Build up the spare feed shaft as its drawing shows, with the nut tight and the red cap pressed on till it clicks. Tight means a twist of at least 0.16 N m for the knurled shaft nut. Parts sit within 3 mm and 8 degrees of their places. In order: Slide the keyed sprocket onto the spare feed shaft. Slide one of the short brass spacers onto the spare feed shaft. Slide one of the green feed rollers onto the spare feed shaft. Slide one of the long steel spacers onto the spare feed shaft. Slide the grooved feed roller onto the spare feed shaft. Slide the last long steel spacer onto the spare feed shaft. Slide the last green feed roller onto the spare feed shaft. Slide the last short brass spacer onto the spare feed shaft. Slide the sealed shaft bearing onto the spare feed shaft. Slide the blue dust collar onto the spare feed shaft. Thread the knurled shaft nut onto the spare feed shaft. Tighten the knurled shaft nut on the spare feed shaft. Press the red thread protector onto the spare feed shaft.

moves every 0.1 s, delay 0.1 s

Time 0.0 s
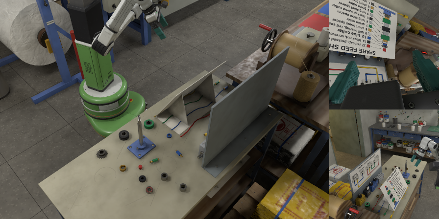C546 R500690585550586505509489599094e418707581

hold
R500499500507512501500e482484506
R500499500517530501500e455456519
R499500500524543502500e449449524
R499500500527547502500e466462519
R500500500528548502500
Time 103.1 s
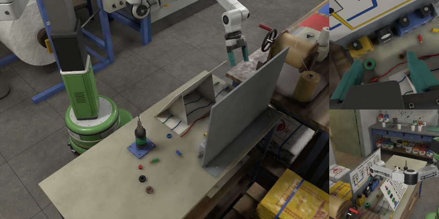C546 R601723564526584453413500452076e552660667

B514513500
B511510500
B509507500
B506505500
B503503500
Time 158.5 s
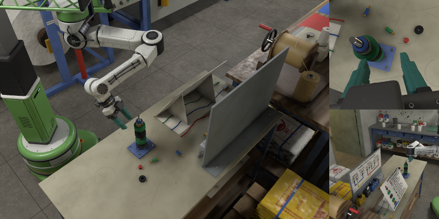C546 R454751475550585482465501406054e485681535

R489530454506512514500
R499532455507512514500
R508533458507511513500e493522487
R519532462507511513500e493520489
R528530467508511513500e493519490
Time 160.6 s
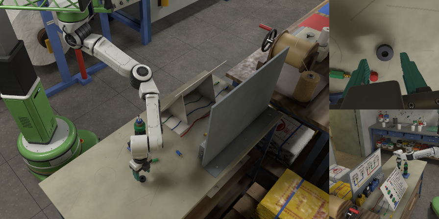C546 R473796438500600500429500429054e471710515

R500519500
R500512499500500500460
R500506500500500500460
R500501500500500500460
hold
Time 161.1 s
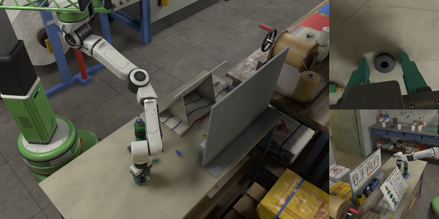C546 R473803437500600500429500429054e469714514

R500500500500500500460
R500500500500500500460
hold
hold
hold
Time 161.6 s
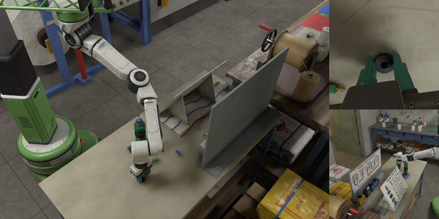C546 R473803437500600500429500429031e469714514

R500487502
R499472504
R499458509e519475516
R498452517
R499449525
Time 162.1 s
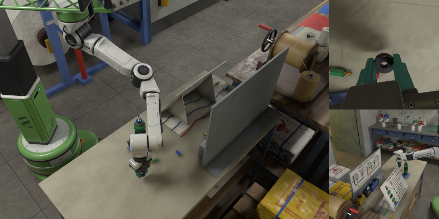C546 R473788441500600499429500429031e476705521

R498450529
R497452532e519472532
R497452533e517469533
R498452534
R497452534
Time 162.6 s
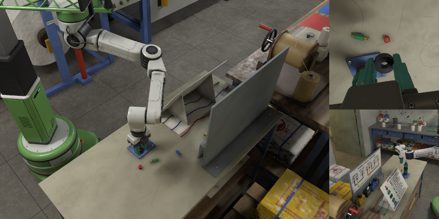C546 R472763457500600499429500429031e485691538

R497451533
R497451533e507470531
R497452533
R497452533
R497454532
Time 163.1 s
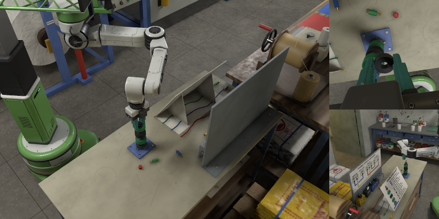C546 R470739474500600499429500429031e488677555

R497460531
R498476525e499485524
R499492517
R499499509
R499500503
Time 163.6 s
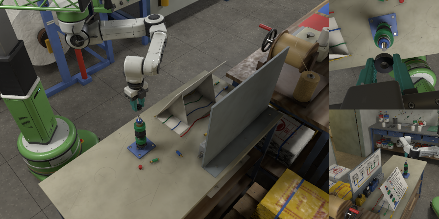C546 R469728485500600500429500429031e488671566

hold
hold
R500508499
R500517498
R500522498
R500522500
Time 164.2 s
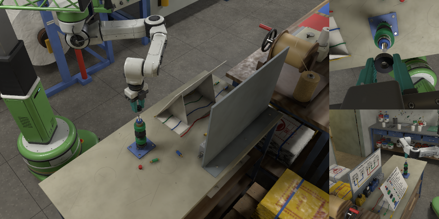C546 R469733485500600500429500429031e488675565

R499520500
R499516500e500505499
R499508500e500502499
hold
hold
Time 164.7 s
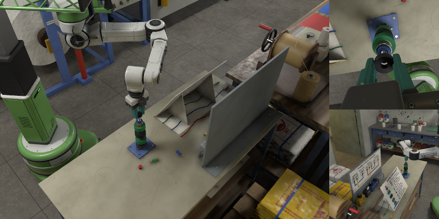C546 R469740485500600500429500429031e488678565

hold
hold
R500500500
R500501500
R500503500
R500504500
